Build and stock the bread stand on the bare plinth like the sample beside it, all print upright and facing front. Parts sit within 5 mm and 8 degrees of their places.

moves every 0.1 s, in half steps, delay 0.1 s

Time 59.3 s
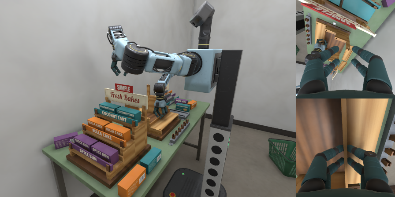C518 R526616502505600498583495444001t519490629i519508630m481509629r481491629e557536568 L464530472505597524402500517030t519523631i519477631m481477631r481523631e492506395

R504506500
hold
hold
Rt500515492i500471481m500472481r500527483
R502502502500500500500t500506497i500488494m500488494r500511495
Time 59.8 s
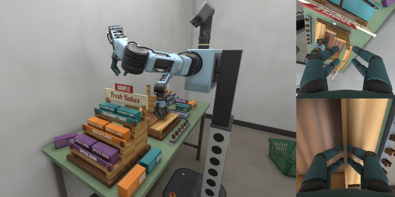C518 R527617502504600498583495444002t519490629i519508630m481509629r481491629e557536568 L464530472505597524402500517030t519523631i519477631m481477631r481523631e492506395

Rt500499500i500501500m500501500r500499500
Rt500497500i500503500m500503500r500497500
Rt500497500i500503500m500503500r500497500
hold
hold
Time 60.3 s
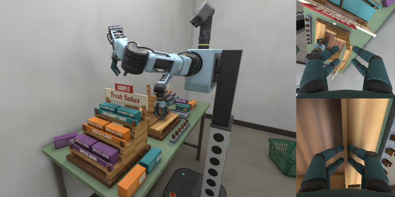C518 R526617502505600498583495444008t519487630i519511630m481512629r481488629e558537568 L464530472505597524402500517030t519523631i519477631m481477631r481523631e492506395

R504486500t500499500i500503500m500502500r500498500e496488502
R504470500t500496501i500506501m500505501r500495501e496478506
R506448504500500502500t500495501i500506501m500505501r500495501
R508432512502500504500i500505501m500505501r500495501
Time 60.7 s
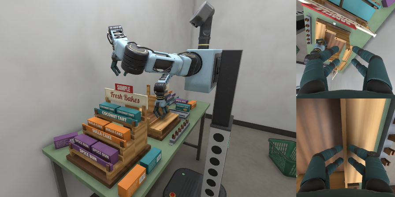C518 R527614502504600498583495444014t519485630i519515630m481515630r481485630e557535568 L464530472505597524402500517030t519523631i519477631m481477631r481523631e492506395

R520428534504500508500m500503501r500497501
R532432562506500510500
R544444596508500512500
R555454620508498512500i500501500
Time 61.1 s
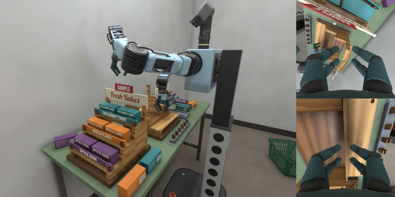C518 R530603509500600500583500444020t519482630i519518631m481518631r481482631e560529574 L464530471505597524402500517030t519523631i519477631m481477631r481523631e492506395

R555458636508498512500
R551458640508498512500
R545460634510500510500
R539464620508500508500
